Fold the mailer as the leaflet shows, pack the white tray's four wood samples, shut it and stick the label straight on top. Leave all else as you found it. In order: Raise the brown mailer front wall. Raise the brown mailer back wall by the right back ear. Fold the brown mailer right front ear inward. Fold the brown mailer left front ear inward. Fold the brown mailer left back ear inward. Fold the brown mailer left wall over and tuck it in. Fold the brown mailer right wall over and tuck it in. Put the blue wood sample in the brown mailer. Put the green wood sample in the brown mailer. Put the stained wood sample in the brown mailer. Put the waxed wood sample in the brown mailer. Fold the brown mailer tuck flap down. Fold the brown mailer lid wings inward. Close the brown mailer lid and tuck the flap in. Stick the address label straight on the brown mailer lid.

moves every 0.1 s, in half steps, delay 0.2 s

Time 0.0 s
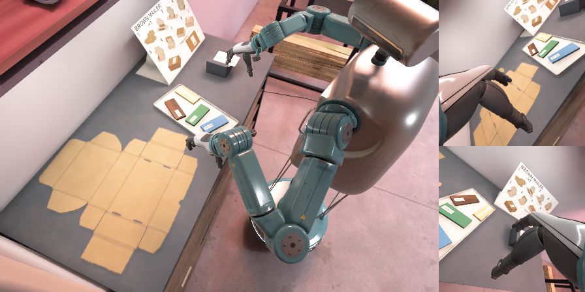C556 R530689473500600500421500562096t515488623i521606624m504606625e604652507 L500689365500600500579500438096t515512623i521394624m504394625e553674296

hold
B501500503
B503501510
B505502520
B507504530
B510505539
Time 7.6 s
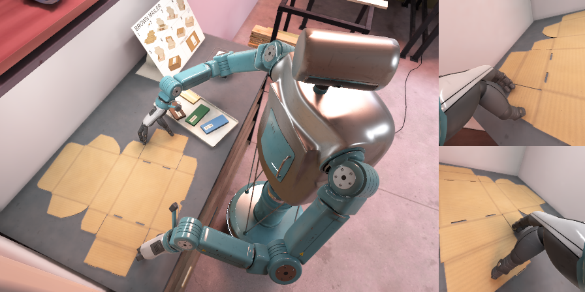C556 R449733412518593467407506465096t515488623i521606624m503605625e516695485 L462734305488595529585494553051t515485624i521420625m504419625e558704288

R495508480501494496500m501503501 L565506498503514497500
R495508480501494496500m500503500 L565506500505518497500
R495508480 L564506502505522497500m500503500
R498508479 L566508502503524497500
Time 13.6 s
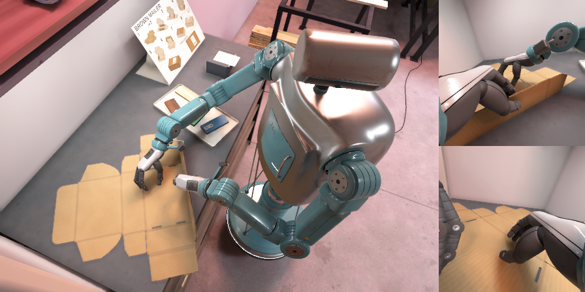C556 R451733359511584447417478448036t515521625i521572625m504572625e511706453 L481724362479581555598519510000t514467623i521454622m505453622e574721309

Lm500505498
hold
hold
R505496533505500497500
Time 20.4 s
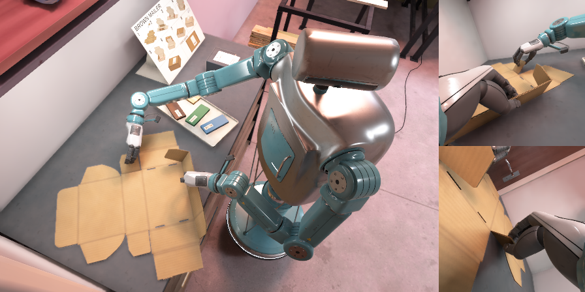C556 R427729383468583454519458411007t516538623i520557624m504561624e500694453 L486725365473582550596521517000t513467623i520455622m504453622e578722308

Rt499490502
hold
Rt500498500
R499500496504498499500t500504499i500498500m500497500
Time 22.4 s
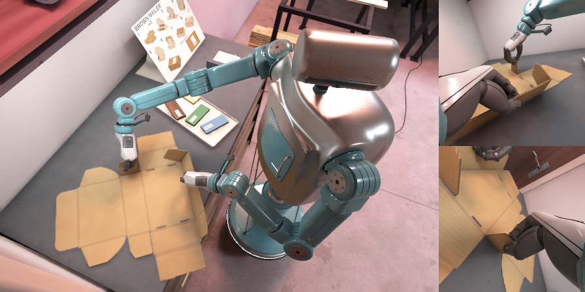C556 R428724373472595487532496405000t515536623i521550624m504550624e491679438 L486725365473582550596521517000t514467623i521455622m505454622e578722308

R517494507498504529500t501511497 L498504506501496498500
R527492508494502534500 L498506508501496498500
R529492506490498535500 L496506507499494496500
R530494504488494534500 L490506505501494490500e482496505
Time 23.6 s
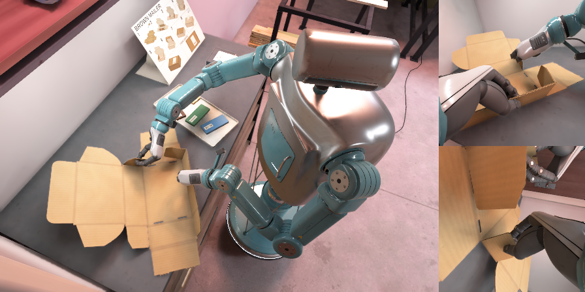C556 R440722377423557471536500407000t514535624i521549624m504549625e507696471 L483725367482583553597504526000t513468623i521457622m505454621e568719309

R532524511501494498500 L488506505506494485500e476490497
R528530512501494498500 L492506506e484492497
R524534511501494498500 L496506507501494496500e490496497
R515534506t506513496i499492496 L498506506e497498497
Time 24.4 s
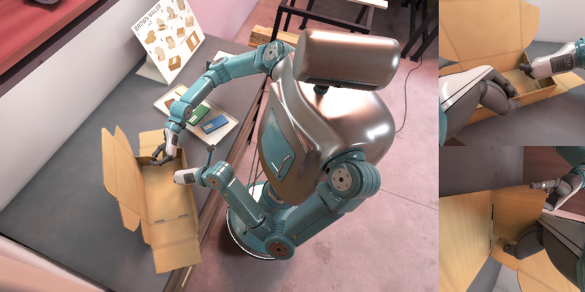C556 R450728380423553464542500409000t515536624i521550625m504548624e514698479 L481725368489581557594491531000t513468623i521457622m505454622e561715307

R503536488515498504500
R505536483518500509500
R503532484516500511500 Lt507470488
R501530490508498509500
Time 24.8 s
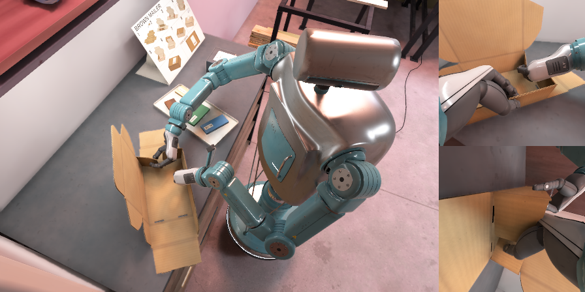C556 R451730379424556467542505410000t515535623i521552625m504547624e513699476 L480725368489581557594491532000t513467623i521457622m505454622e561715307

hold
R499526498
hold
R498526499499498504500
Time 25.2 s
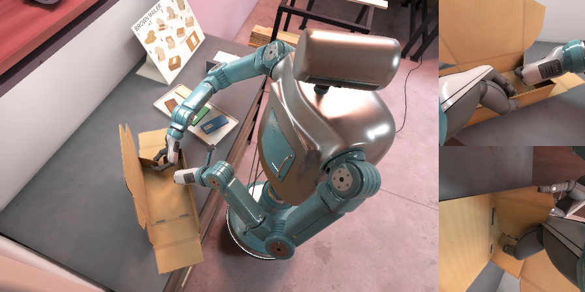C556 R452731377421555472541513410000t515534624i521552626m504546623e512701473 L481725368489581557594491532000t513467623i521456622m505454622e561715307

hold
L498506506
R497524503 L499508510498500499500e495498496
R496524505 L500506515e492494491
R496524507 L500506515e491494493
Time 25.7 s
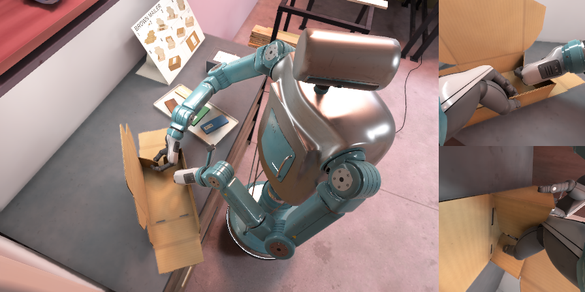C556 R452731377421555473541514410000t515534624i521552626m504546623e513701473 L481725368489581557594490532000t513467623i521456622m505454622e561715307

R495524509 L499508516e496496501
R495524509 L500508515e496500505
R495524511 L499506516
R495524511 L499506518
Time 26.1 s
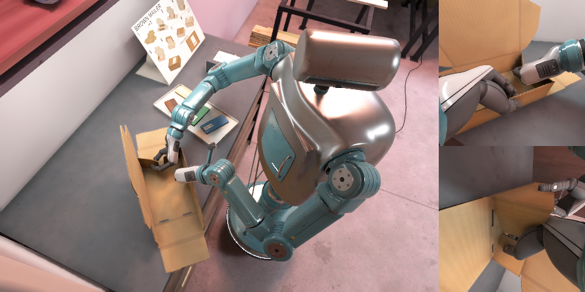C556 R452731378422555472542514410000t515535623i521551625m504546623e513700473 L481725370489582557594491532000t513467624i521456622m505454621e559714306

hold
R496524505
L498506506
hold
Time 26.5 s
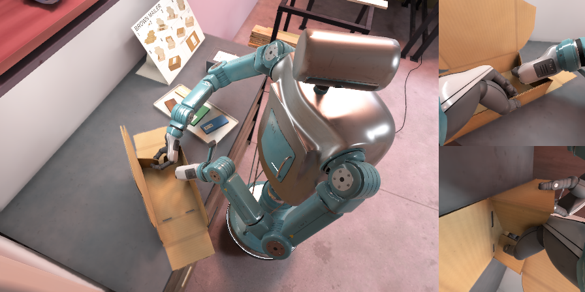C556 R451731379422555472542514410000t514535623i521551625m504547624e512700474 L481725372489582557594491532000t514467624i521456622m505455621e559714307

Rt502515496i499490496 Lt506474490i498510494m500508495
Rt504524490i499484492m501495497 Lt502489497i499504498m500504498
Rt505531486i498479489m501492496 Lt500501500i500499500m500499500
Rt505531485m500492495 Lt500501500i500499500
Ri499479489 Lt500501500i500498500m500498500
L499504504t500502500i500498500m500498500
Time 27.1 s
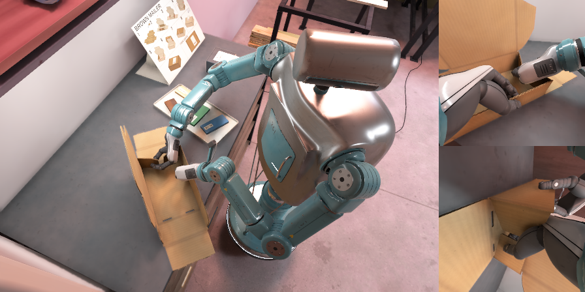C556 R451731379422555472542514410000t515536623i520550625m507547624e512700475 L481725372489582557594491532000t513469624i521455622m505454622e559714307

R497524503 Lt500504499i501495500m500494500
Lt501508500i501484501m500482502
Lt501511500i500477502m500478503
Lt501507501i500481503m499483503
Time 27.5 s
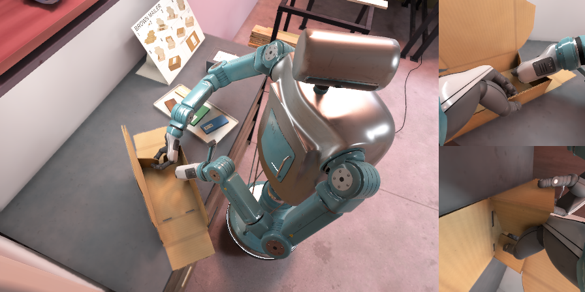C556 R451731379422555472542513410000t516537623i521550625m507547624e513700475 L481725373489582557594491532007t513472623i522451622m505449622e559714307

Lt501502501i499490502
hold
L499502498t501498500i500499500
L504498480i500499500m500499500
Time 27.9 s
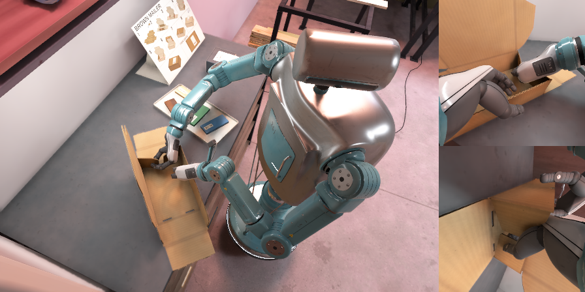C556 R451731379422555472542513410000t516537623i521550625m507547624e513700475 L481725373489582556594491532036t515480624i521429625m504429625e559714308

L511496455
L522496431494498505500
L532498418485496510500
L538498413480494513500
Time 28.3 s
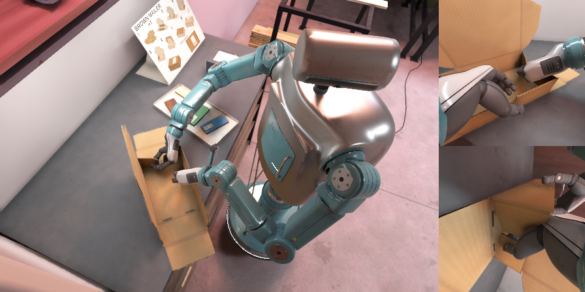C556 R451731379422555472542513410000t516537623i521550625m507547624e513700475 L483725366489582556594491532035t515478624i521428625m504428625e561714304

L538500411478494512500e557486433
L538500411478494512500e561480432
L538500413478494512500e566476436
L539500414480494513500e572472439
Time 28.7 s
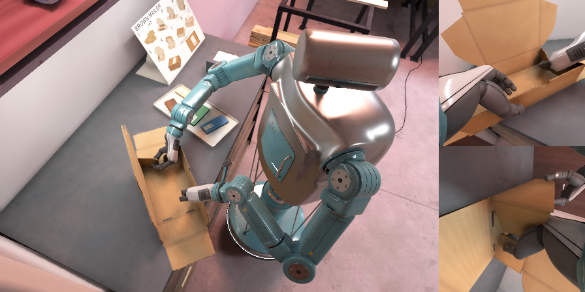C556 R451731379422555472542513410000t516537623i521550625m507547624e513700475 L491724347478588543593505536035t515478624i521428625m504428625e573713291

L535502414480494513500e571466441
L501504432487500509500e538464455
L459502455498508501500
L431502480502514499500
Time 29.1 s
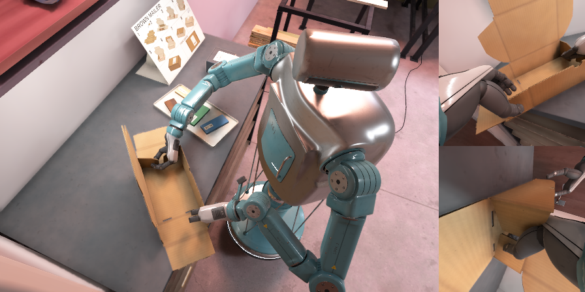C556 R451731379422555472542514410000t516537623i521550625m507547624e512700475 L499724328468590528590520538035t515478624i521428625m504428625e588707277

L423500501502514499500
L428500527504514499500
L439502547504514499500t500498500
L457502563504514499500t500497500
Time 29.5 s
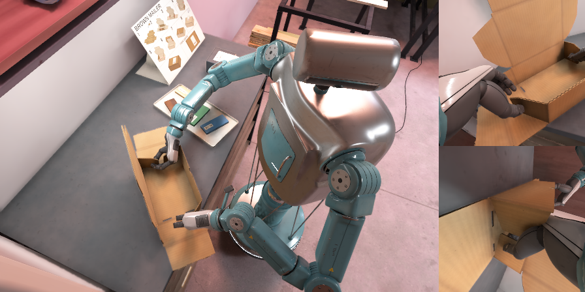C556 R451731379422555472542514410000t516537623i521550625m507547624e513699475 L486724325471590532594519529037t515480624i521428625m504428625e582703274

L475502566504514499500
L496504515504504507500
L513510448503488518500
L525512407502480523500t501500500e592496462
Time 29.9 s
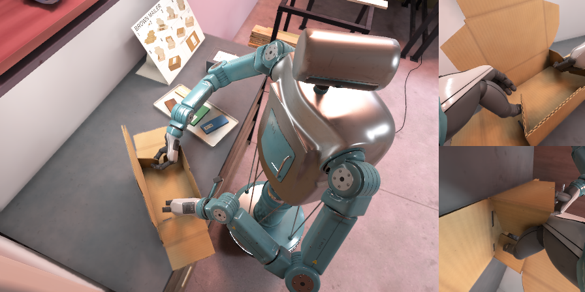C556 R451731379422555472542513410000t516537623i521550625m507547624e513700475 L478724338475589538596518520034t514478624i521428625m504428625e570705281

L524510401501480525500e595490465
L512508401502484521500t501501500e575482470
L497508401502488515500t500501500e550474471
L471506413
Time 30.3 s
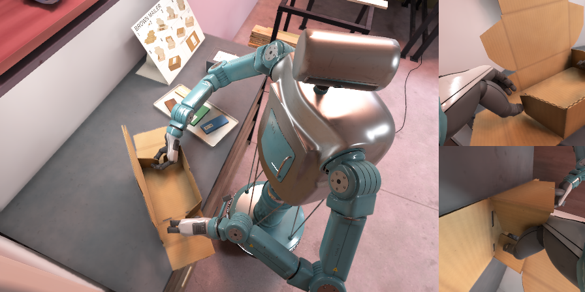C556 R451731379422555472542513410000t516537623i521550625m507547624e513700475 L482726319456583535588533533034t515477624i521428625m504428625e586705275

L448506433
L439504472
L443506511t500502500i500498500m500499500
L459504542498502499500t500508500i500493500m500493500
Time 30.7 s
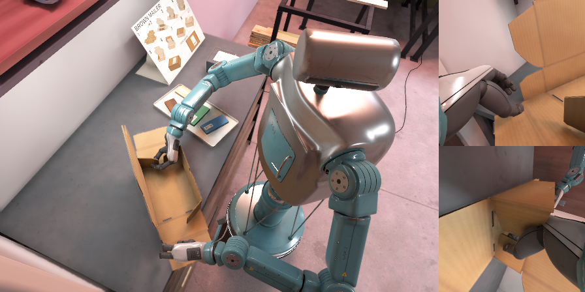C556 R451731379422555472542514410000t516537623i521550625m507547624e513700475 L475727302451580533585537536035t515478624i521428625m504428625e589699270

L477502558499506498500t500513500i500488500m500488500
L502500542500516492500
L526500518499526487500t500506500
L542500506498524485500
